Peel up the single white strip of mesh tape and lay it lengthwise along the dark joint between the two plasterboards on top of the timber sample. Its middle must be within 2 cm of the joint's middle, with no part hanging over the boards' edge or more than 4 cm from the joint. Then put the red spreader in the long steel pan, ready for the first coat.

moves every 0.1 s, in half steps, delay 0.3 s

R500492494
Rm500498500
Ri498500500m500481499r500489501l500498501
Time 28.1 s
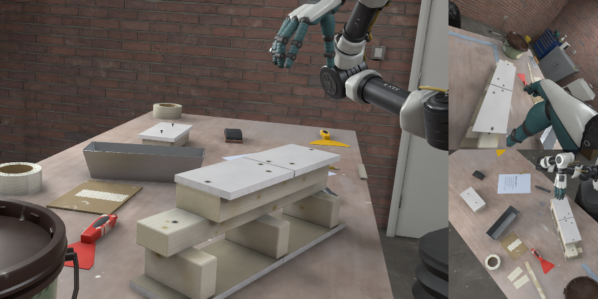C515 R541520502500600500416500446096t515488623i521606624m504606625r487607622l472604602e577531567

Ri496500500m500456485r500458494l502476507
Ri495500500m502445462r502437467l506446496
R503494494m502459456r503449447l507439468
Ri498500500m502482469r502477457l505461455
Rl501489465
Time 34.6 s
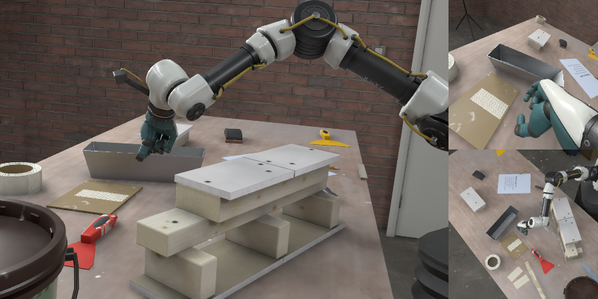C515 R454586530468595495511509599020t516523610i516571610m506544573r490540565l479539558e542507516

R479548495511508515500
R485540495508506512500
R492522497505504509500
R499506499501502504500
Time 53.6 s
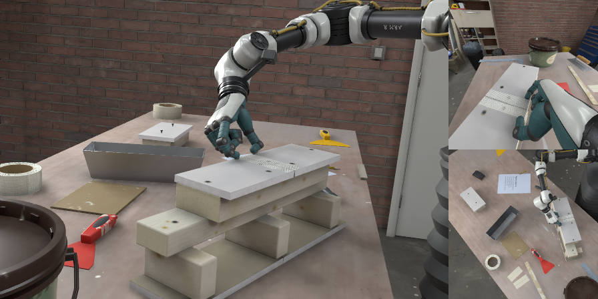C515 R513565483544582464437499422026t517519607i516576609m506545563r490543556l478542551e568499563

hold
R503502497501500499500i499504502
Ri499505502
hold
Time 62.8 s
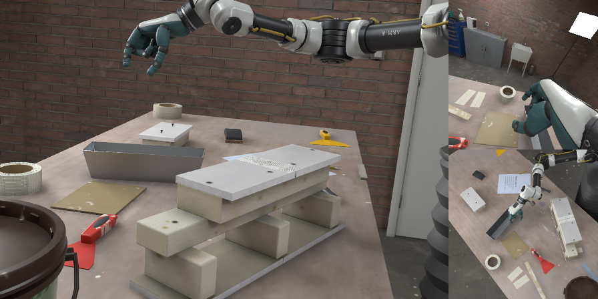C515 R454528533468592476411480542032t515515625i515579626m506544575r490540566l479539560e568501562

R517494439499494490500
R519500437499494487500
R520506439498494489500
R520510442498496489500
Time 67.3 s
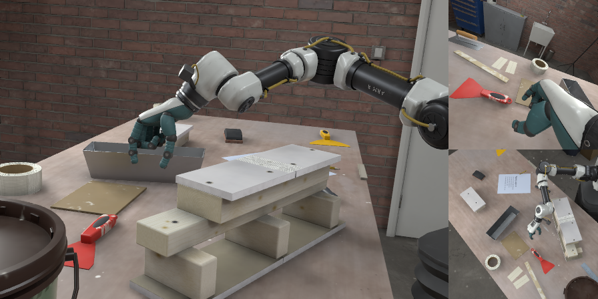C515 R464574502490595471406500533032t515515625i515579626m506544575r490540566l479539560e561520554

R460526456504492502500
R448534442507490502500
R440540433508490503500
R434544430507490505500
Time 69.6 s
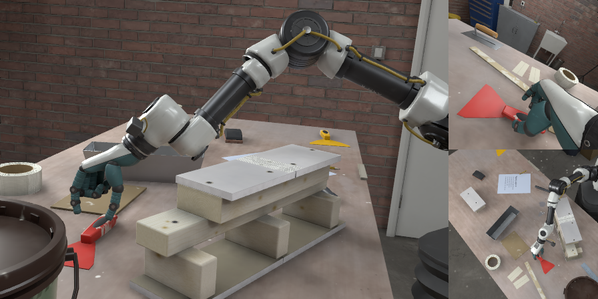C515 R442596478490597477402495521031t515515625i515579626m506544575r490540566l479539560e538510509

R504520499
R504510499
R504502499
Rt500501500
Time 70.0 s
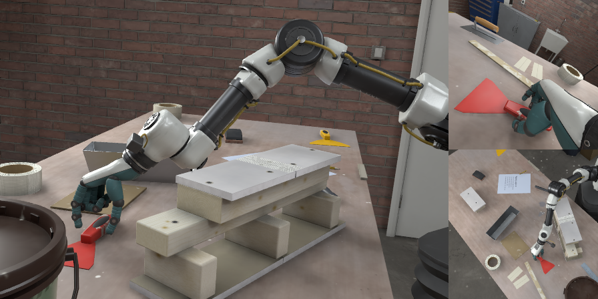C515 R442603479490597477402495521031t515515625i515578626m506544575r490540566l479539560e537514509

hold
hold
Rt500505500i500495500
hold
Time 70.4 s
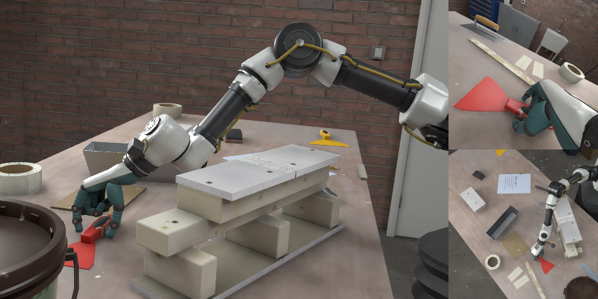C515 R442604478490597477402495521031t515515625i515578626m506544575r490540566l479539560e537515509

Ri500495500
Rt500505500i500494500
Rt500505500i500494500
Rt500505500i500494500
Rt500506500i500494500
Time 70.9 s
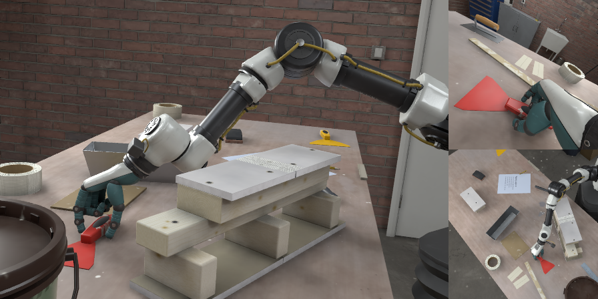C515 R442604478490597477402495521026t515518625i515573626m506544575r490540566l479539560e537515509

Rt500506500i500494500
Rt499507500i500494500
Rt499508499i500493499
Rt499505499i500498499
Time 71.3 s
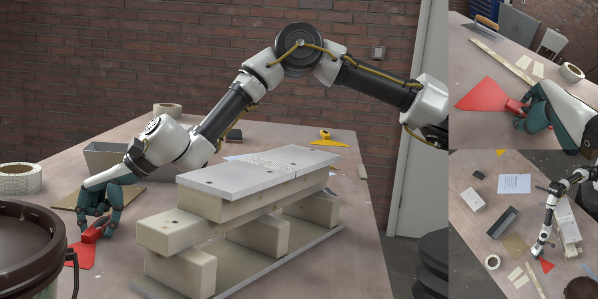C515 R442604478491597477402496521019t516521625i515566626m506544575r490540566l479539560e536515509

Rt500514496i502488496m500500498r500500499l500500499
Rt502526492i504477491m500500497r500500497l501500497
Rt503534488i506469486
Rm500500497r500500497l501501497
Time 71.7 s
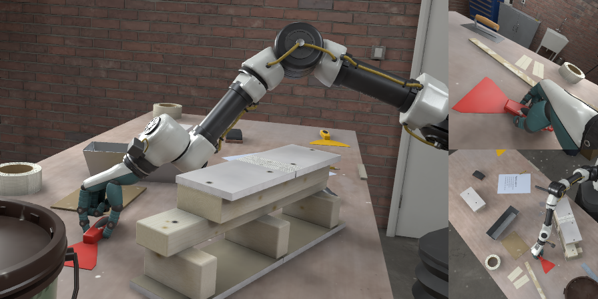C515 R442604478491597477402496521014t516524625i515562625m506544574r490540566l478539560e536515509

Rm500500497r500500497l501500497
Rm500500497
Rm500500497r500500497l500500498
hold
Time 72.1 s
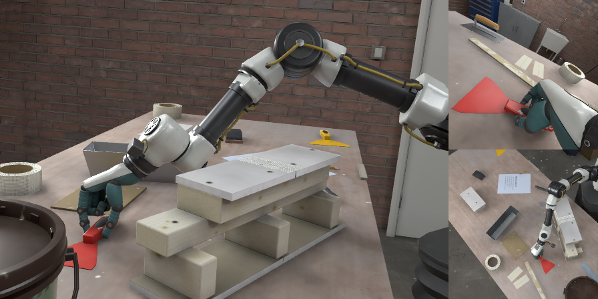C515 R442604478490597477402495521013t516525625i515561625m506544570r490540562l479540556e536515509

R501494501m500500497r500501497l500500498
R501476501
R503454506499502501500t502529490i505473488m500500497l500501498
R506428516497508503500t501521494i503481493m500500497r499501498
R510416532494514503500t501516496i502486495
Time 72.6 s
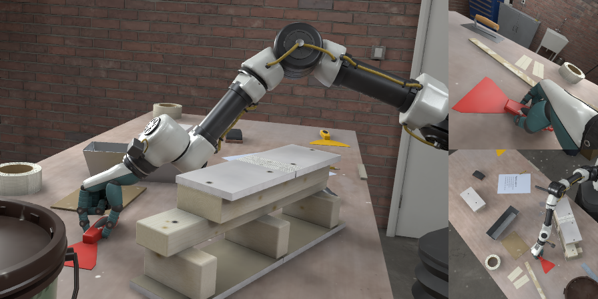C515 R442604479491597477402495521013t516525625i515561625m507544567r491541558l479540553e537514509

R509414549494520503500t502519495i503483494m500501498r499501499l500501499
R508420563491526502500t502522493i504479492r500502499
R506436581491532502500t502525492i504476490l500501499
R503454592491536502500t502528491i504473489
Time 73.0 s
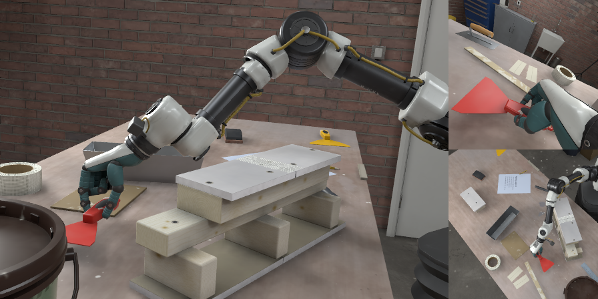C515 R442590483487596475404495528013t515525625i515562625m507544564r490542556l478541552e542506515

R501466599493538501500t503531489i506471487
R499468600493538504500t503532489i506470486
R498468599493538504500t504532488
R499470598494538505500
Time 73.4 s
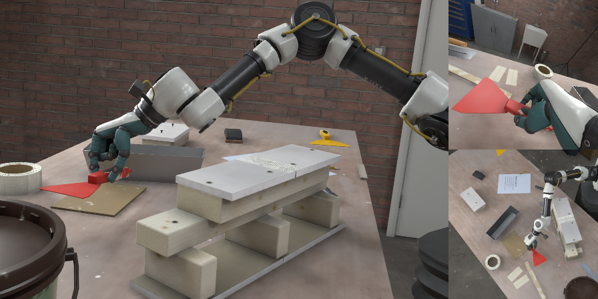C515 R442579499480594473412495548013t515525624i516562626m507545563r490543556l478542551e547505527

R499468598494540505500
R501470599494540505500
R502476598494540505500
R505484595494538505500
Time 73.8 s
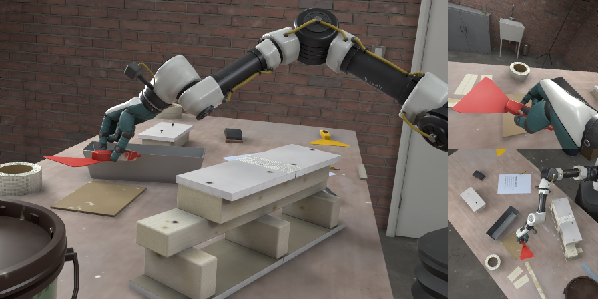C515 R441574519471592474428496569013t516526624i515562625m507545563r490543556l478542551e551508536

R508492592495538507500
R510496591494538508500
R511500590494538508500
R510500588497538508500
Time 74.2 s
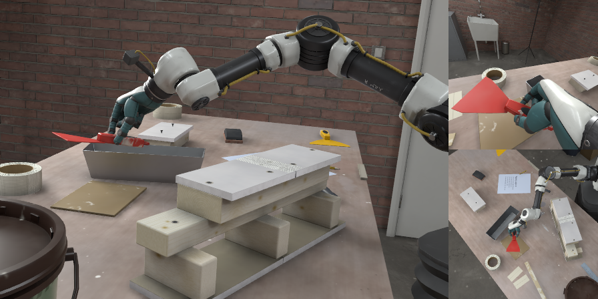C515 R440570539461590479449498586013t516526624i515562625m507545563r490543556l478542551e553512542

R510500585497538508500
R510504580497536508500
R511508571497532508500
R510514561498528507500
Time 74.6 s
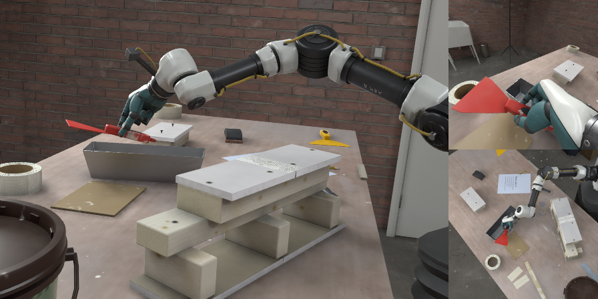C515 R441571557452587488473499596013t516526624i515562625m507545563r490543556l478542551e553516544

R509514549500524506500
R507510537500518503500
R506502519
R505498506501504501500
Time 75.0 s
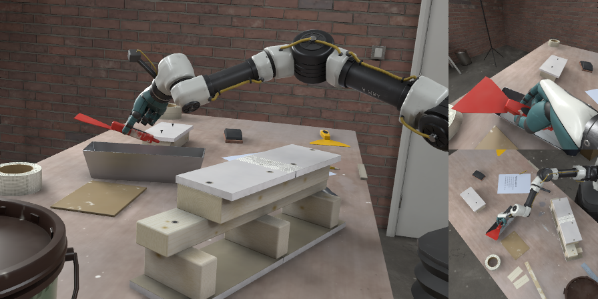C515 R441573571446584497494500600013t516526624i515562625m507545563r490543556l478542551e551519543

hold
R507496499
hold
R507506499499500501500
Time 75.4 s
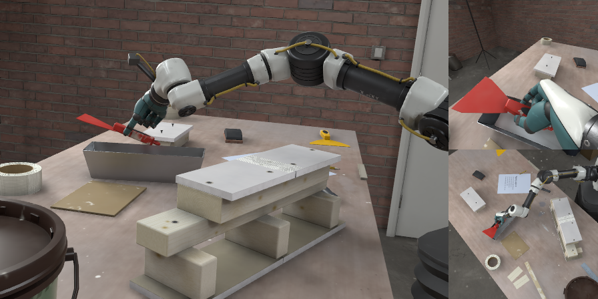C515 R441575575445583500501500600013t516526624i515562625m507545563r490543556l478542551e550520542

R507524499498502504500
R507544499501502507500
R507558499501502510500
R507560499500502508500
